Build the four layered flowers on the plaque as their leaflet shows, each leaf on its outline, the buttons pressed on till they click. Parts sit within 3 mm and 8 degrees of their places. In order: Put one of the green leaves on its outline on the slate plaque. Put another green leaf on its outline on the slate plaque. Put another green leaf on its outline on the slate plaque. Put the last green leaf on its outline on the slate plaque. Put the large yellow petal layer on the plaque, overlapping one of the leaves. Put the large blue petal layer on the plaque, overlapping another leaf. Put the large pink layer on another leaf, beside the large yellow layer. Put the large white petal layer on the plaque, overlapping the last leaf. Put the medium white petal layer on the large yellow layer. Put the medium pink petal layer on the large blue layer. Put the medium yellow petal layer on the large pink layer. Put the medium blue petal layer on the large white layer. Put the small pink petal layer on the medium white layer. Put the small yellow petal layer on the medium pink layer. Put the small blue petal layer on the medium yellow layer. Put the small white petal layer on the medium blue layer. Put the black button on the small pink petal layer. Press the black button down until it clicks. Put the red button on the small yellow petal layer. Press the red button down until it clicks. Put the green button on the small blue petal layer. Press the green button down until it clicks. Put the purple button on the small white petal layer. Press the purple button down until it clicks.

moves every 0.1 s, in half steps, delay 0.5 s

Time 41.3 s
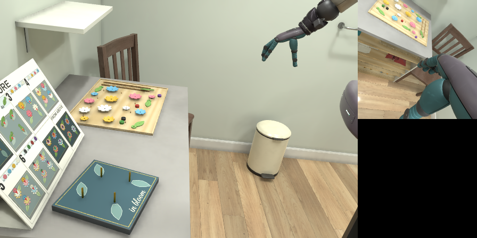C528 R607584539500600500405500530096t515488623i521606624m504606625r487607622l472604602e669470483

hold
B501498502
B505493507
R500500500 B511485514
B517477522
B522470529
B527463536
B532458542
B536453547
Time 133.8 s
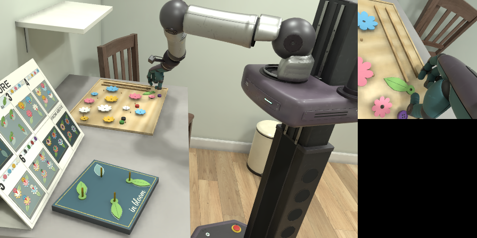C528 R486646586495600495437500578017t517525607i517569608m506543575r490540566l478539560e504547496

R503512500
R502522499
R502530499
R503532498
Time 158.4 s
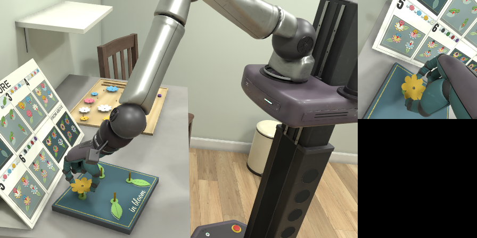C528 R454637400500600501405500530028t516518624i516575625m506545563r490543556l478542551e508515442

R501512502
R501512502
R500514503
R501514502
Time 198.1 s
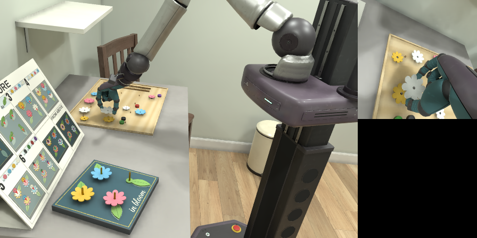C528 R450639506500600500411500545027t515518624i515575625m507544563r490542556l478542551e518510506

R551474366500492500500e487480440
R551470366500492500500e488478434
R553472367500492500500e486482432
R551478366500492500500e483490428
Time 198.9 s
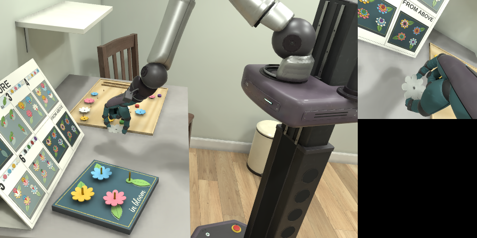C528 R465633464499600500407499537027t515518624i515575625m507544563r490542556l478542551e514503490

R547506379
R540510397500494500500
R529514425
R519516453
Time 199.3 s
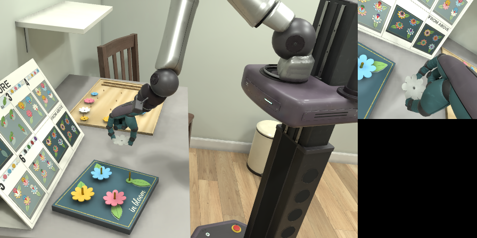C528 R473631443499600500406499533027t515518624i515575625m507544563r490542556l478542551e511504478

R511512474
hold
hold
hold
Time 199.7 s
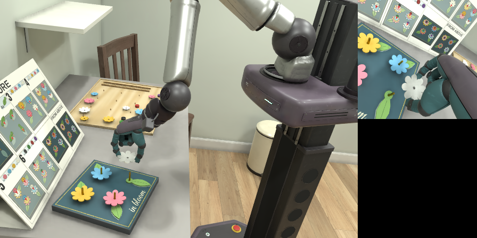C528 R480632425500600501405500530027t515518624i515575625m507544563r490542556l478542551e508508466

hold
hold
hold
R501500504
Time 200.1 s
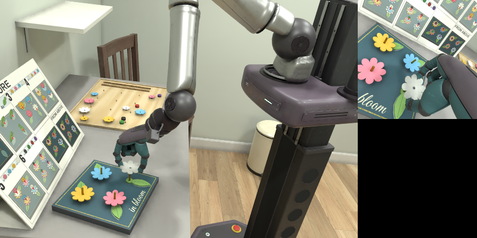C528 R481634420500600500404499529027t515518624i515575625m507544563r490542556l478542551e507510464

hold
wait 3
R501500502
R500502503
R500506503
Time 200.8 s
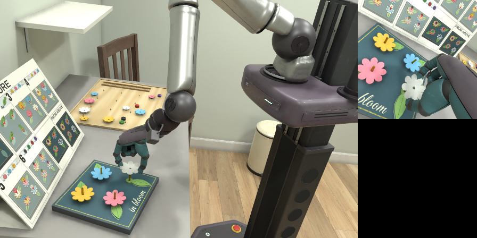C528 R481634420500600500404500529027t515518624i515575625m507544563r490542556l478542551e507510464

R501510502
R502512503
R502514503
R502514503
R501514502
R501512502
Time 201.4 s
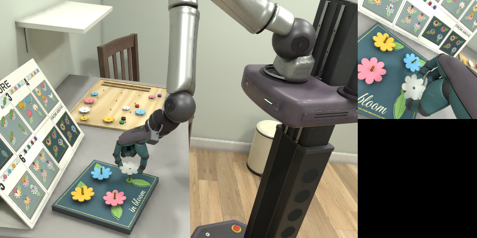C528 R481635420500600500404499529027t515518624i515575625m507544563r490542556l478542551e506510464

R501512502
R501514502
R501514502
R501514502
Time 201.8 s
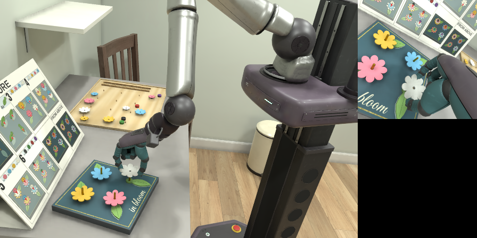C528 R481638420500600500404500529027t515518624i515575625m507544563r490542556l478542551e505512463

R501514502
R501514502
R503514500
R503510500t500505499i500495499e494516505
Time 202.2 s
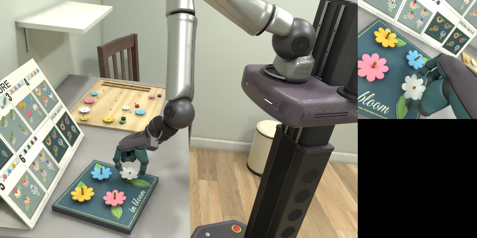C528 R481640420500600500404500529027t515518625i515575625m507544563r490542556l478542551e505514463

Rt501500500i500499500e495512506
Rt500498500i500502500
Rt500496500i500504500
Rt499496500i500505500
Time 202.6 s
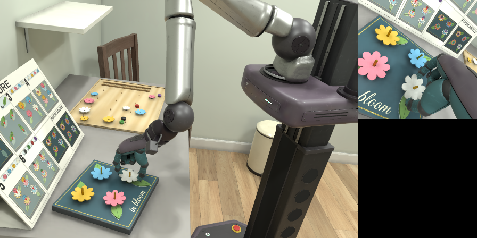C528 R481642420500600500404500529027t515518625i515575625m507544563r490542556l478542551e504516462

Rt500496500
Rt500498500i500502500m500499504r500500503l501498502
Rm500499506r500499504l500499503
Rm500500506r501497504l501498506
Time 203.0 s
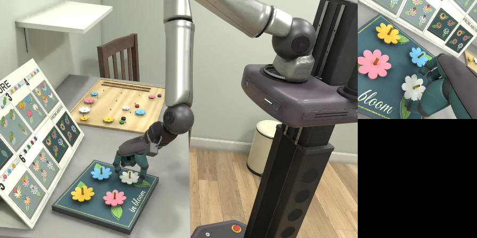C528 R481643420500600500404500529032t515515625i515579625m507544563r490542556l478542551e503518463

Rm500500506r500499505l500500504
Rm500500505r500500504l500500502
Rm500500504r500500504l500500502
Rr500500502
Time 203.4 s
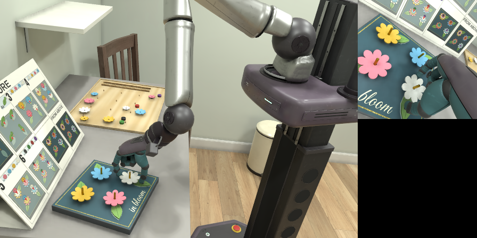C528 R481643420500600500404500529035t515512625i515581625m507543566r490542558l478540553e503518463

Rr500500502
Rm500500501l500500501
R501494502
R501486502r500500501l501500501
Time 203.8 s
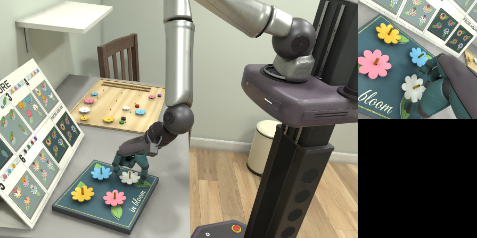C528 R481643420500600500404500529036t515512624i515581625m507543573r490541564l478540557e503518463

R501470502
R501456502l501499501
R501450502
R501456502
R501470502
R501482502
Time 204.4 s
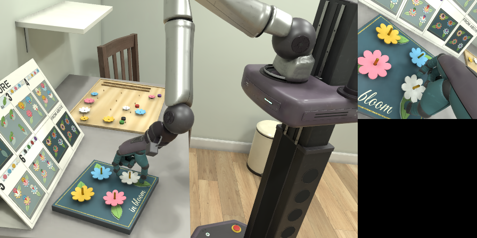C528 R481642420500600500404499529036t515512624i515581625m507544574r490541566l478540559e504516463

hold
hold
hold
hold
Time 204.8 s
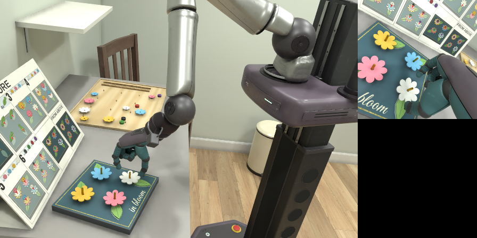C528 R481635420499600500404499529036t515512624i515581625m507544574r490540566l479539560e506510464

Ri500501500
Rt500495501i500507501
Rt500486501i500515501
Rt500480499i500521498
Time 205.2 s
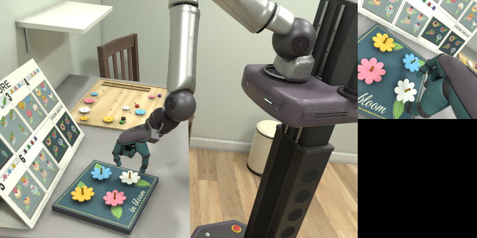C528 R481634420500600500404500529036t515512624i515581625m507544574r490540566l479539560e507509464

Rt500482497i500516497
hold
Rt500494499
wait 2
R495498514t500504501i500497501
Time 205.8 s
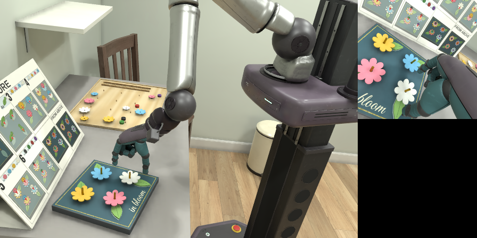C528 R481634420500600500404500529065t515493624i515602625m507544574r490540566l479539560e507509464

R485498529500498500500t500516501i500483498
R467498560500494500500t500516499i500483497
R452500586500490500500t500514496i500486493
R441500610500488500500t500510490i501487484e516484584
R435500622500486500500t501511485i501490487e520484593
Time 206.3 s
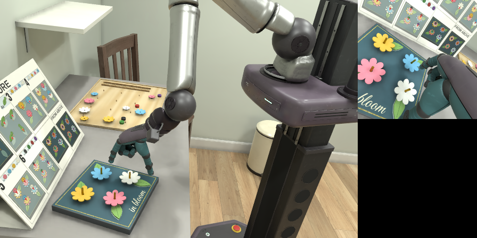C528 R481634421500600500404500529071t515488623i515605624m507544574r490540566l479539560e507509465

R431498630500484500500t500505491i501497493e525486596
R429498632500484500500t500505492i500499498e526490591
R430506633500484500500t499502499e524500587
R429512632500482500500t499504499i500496498m500500497r500500497l500500498e520510583
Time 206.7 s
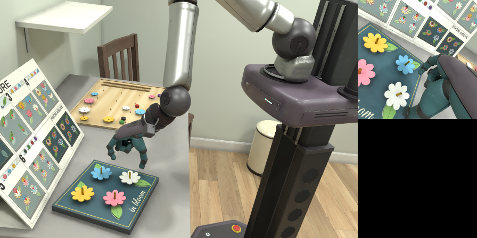C528 R475634431500600500403500525041t515507620i515583617m507544574r490540566l479539560e508507472

R429522632500482500500t500501499i500500499m499500500r500499500l500501500e516524581
R431528630500482500500t501504498i501498499m500500499r500500499l500500499
R431526630498482501500t501500498i500501500m500500502r500500501l500500501
R429518632498482501500m500500501
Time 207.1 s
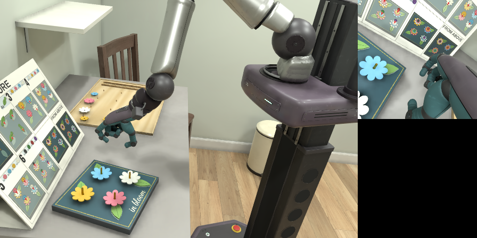C528 R463634451500600501401500517030t516515608i516577608m507544574r490540566l479539560e512505487

R429512632498482501500r500500501
R429510632500482500500
R429510632500482500500
R429510632500484500500
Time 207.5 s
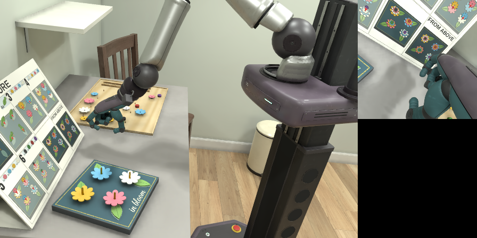C528 R453637469500600501400500508027t516518607i517576607m506543573r490540565l479539559e514509499

R429510632501484502500
R431510628501486502500
R437510618501486502500
R444510602500488500500e488572514
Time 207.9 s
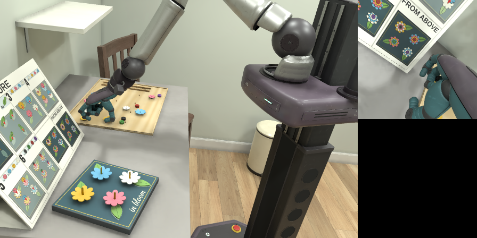C528 R440640491501600500400501497028t516517607i516576607m506543574r490540566l478539559e515515507

R461510577e489562508
R473510551e490546500
R487506525500498503500e494530502
Re498514501
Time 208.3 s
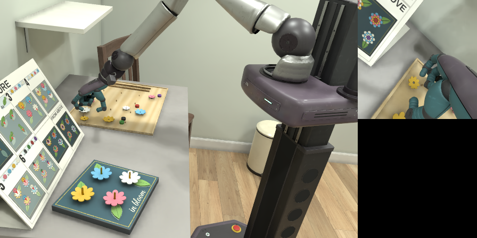C528 R430642509501600500401501490028t516517607i516576607m506543574r490540566l478539559e515525512

hold
R501498502
hold
hold
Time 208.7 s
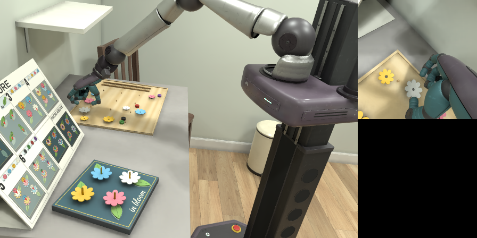C528 R423644521501600500401501486028t516517607i516576607m506543574r490540566l478539559e514533513

R502510499
R502520499
R502532499
R503534498
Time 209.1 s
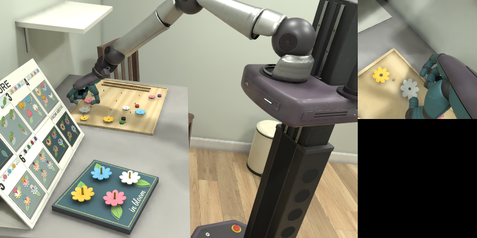C528 R423644523500600500401500485028t516517607i516576607m506543574r490540566l478539559e514534514

R502528499
R503518498
R502508499
hold
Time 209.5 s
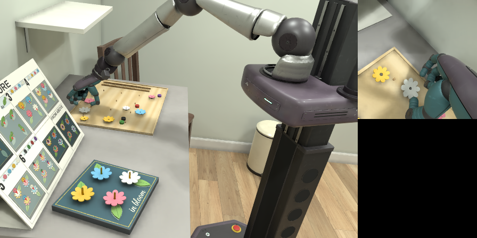C528 R423647523500600500401500485028t516517607i516576607m506543574r490540566l478539559e513536514

hold
Rt500505500i500495501
hold
hold
